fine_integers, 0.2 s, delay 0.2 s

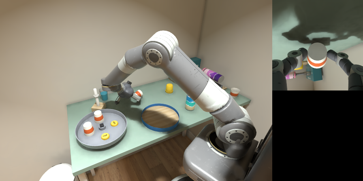R 652 -57 41, 7 -74 -67, 99 -4 16, 42, tips 0 -34 176, 30 120 161, 0 31 178, -30 119 162. Base. Camera 3 535 614, 63 -58 -52, -70 -71 -5
65216,-5725,4128,17844,15953,-6249,4152,0,-3397,17597,3034,11988,16082,0,3085,17806,-3034,11907,16162,0,0,0

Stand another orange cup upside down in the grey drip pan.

62087,1679,8341,20807,17500,-3691,2574,0,-3170,17540,3034,11630,16355,0,2784,17704,-3034,11667,16346,18,0,0
